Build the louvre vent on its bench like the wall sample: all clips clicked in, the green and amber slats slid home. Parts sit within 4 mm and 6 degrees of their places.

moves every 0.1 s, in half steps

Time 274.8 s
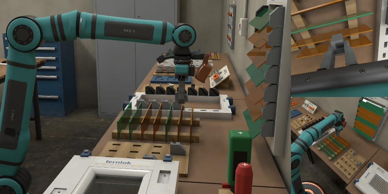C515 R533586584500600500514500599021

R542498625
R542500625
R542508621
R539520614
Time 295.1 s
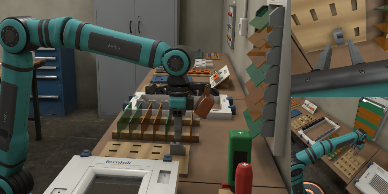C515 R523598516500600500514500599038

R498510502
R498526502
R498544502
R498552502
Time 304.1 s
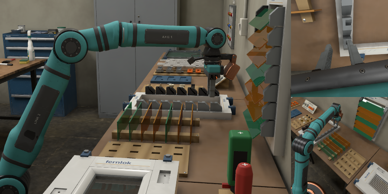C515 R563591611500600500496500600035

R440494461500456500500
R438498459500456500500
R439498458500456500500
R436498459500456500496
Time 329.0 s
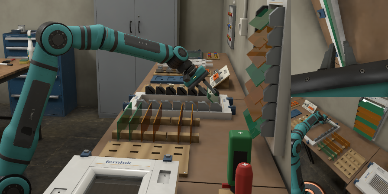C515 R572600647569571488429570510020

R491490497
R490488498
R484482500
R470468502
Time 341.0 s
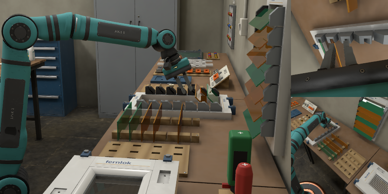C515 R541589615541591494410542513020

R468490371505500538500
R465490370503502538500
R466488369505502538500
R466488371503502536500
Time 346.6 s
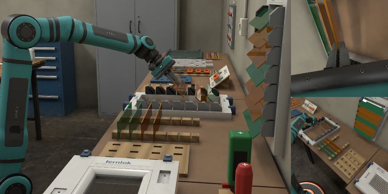C515 R536590653569571485430571510004

hold
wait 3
R497494496
R497494494
hold
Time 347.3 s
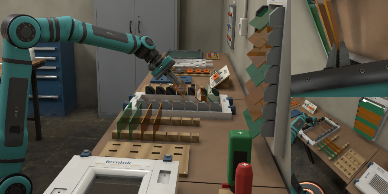C515 R536590653569571485430571510004

hold
hold
R504502497
R510506497500502498500
R512508496
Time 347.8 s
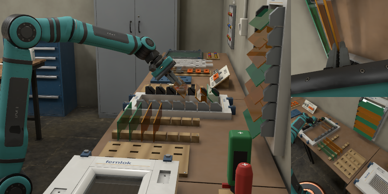C515 R536590652569571485430571510004

R510506496
R506502499
R504502501
R505502503
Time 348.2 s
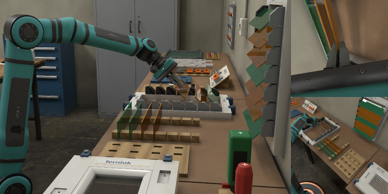C515 R538592653569570484430571510004

R504502501
R508504497502498500500
R509506492504496499500
R511510490506494499500
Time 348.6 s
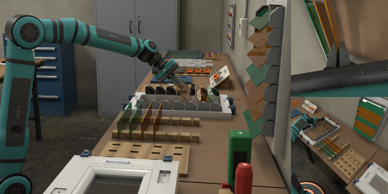C515 R540594652570571486430571510004

R511510490
R507506493
R504502497502498500500
R500498498
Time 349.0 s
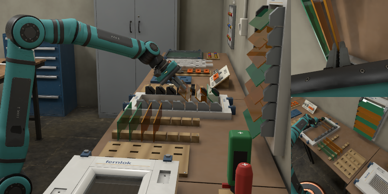C515 R542595652570571489430571510004

hold
hold
R506504497
R512510496
R520518495
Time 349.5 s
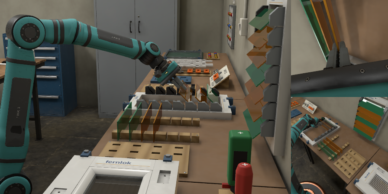C515 R542596652570571489430571510004

R521518493
R519516493
R513512494500500500516
hold
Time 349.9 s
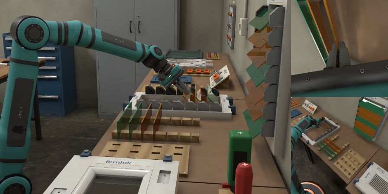C515 R546600651570571489430571510010

R498498498
hold
R494494501
R490490499
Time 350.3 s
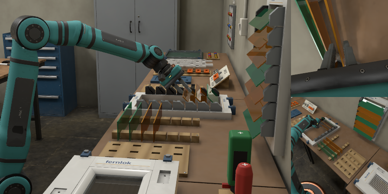C515 R546600651570571489430571510020

R482480501
R466464501
R451452499
R439450480501500506500
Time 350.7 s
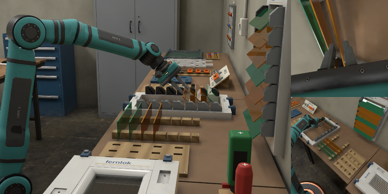C515 R541595652570571489430571510020

R433460455502500514500
R430472423503500524500
R427484399506500531500
R425490385507500535500
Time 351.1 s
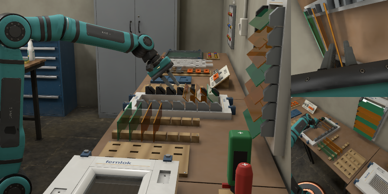C515 R529590641561579491422562511020

R423492384507502535500
R423490384505502536500
R423492384505500536500
R424490382505500536500
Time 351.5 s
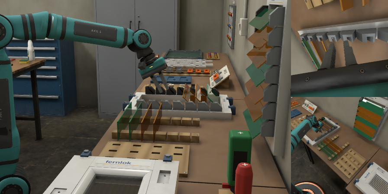C515 R516589620543590494411544513020

R424490382505500536500
R423490382503502538500
R423490384503500538500
R423490384503500536500
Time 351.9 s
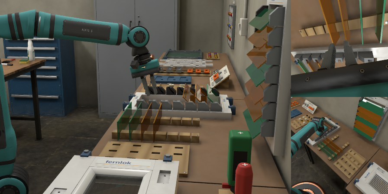C515 R503587600523597497404523514020

R425490387505500536500
R434498400504502532500
R447506418502502528500
R464520446
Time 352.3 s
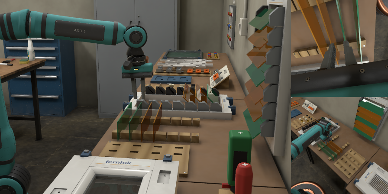C515 R491587582504600501401504514020

R482528470
R492524489499500504500
hold
hold
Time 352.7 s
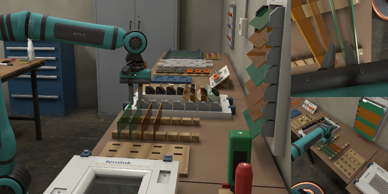C515 R488591578500600500401500514020

hold
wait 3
R498498502
hold
hold
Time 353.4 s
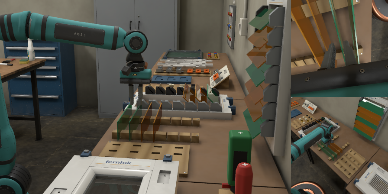C515 R489591579499600500401499514020

hold
R498514500
R498530500
R498548500500500498500
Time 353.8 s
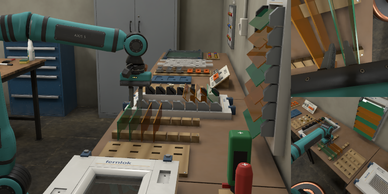C515 R489594579499600500401499514020

R498556500
R496554501
R498546500
R498526500
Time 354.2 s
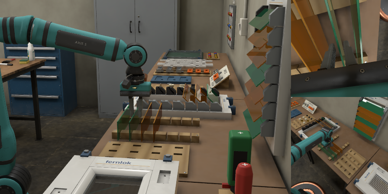C515 R489604579500600500401500514020

hold
hold
R498498500500500500480
hold
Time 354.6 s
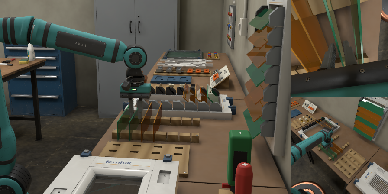C515 R488605579500600500401500514009

hold
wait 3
R498496500
R498488500
R498476498
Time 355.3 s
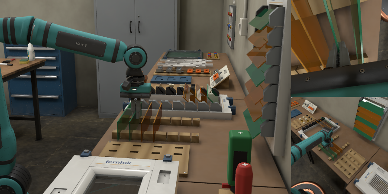C515 R488604579500600500401500514004

R498452498
R498430500
R500404502
R501392506
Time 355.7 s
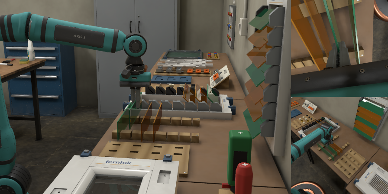C515 R488591579500600500401500514004

R507402521499500494500
R516428542498500486500
R531462574497500478500
R543486599494500471500
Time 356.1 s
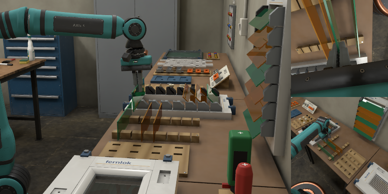C515 R492580587509600498401509514004

R549500616493500467500
R550502622494500462500
R549502624494500462500
R549502624494500462500
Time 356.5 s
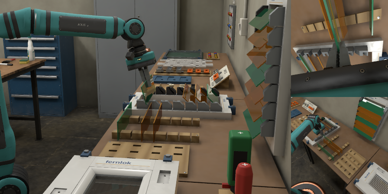C515 R502581609530595493406530514004

R552502626494500462500
R552502626494500462500
R552500625494500462500
R550500624494500462500
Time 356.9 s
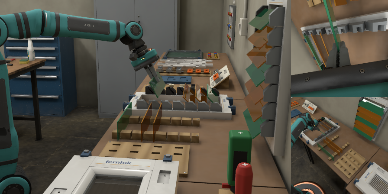C515 R511581631550586489415551513004

R550500624494500462500
R548502620494498462500
R545516600495498468500
R538532575496498476500
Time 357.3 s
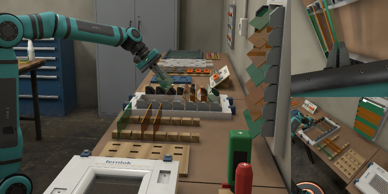C515 R520583651566574486427567510004

R529540542498500486500
R519538517
R507524503
hold
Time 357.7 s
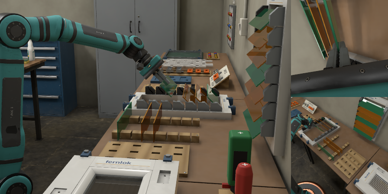C515 R523590655569571485430571510004

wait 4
R499496496
hold
R499496494
hold
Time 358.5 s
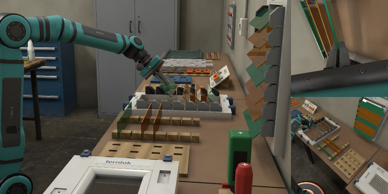C515 R523590655569571485430570510004

hold
hold
R506502497500500498500
R512508496
R514510496
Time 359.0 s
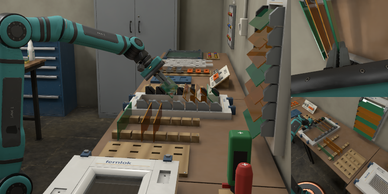C515 R524591654569570485430571510004

R512508496
R506504501
R505502503
R505502503
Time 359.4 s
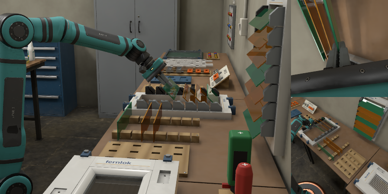C515 R526592655569570485430571510004

R504502499
R507504495502498500500
R507506495504496499500
R511510492506496499500
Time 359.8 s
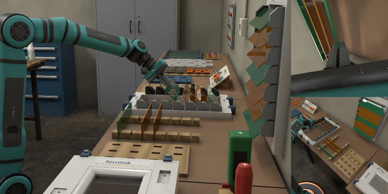C515 R528594654570571487430571510004

R511510492506496497500
R509506493
R503500495
hold
R498496498500500500500
hold
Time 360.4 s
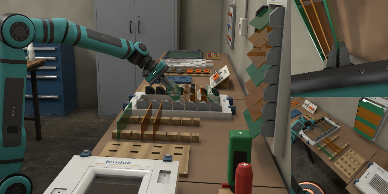C515 R529595654570570489430571510004

hold
R506504497
R514510496
R520518495
R521520495
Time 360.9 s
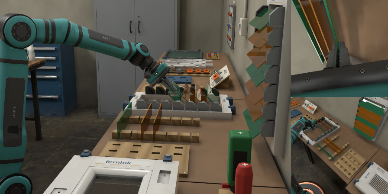C515 R531598653570570489430571510004

R517516493
R514512496500500500516
R506504497
R504502497
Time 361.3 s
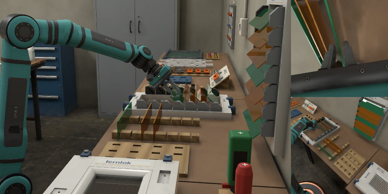C515 R534600653570571489430571510020

R498496498
R494492499
R490488499
R482482501
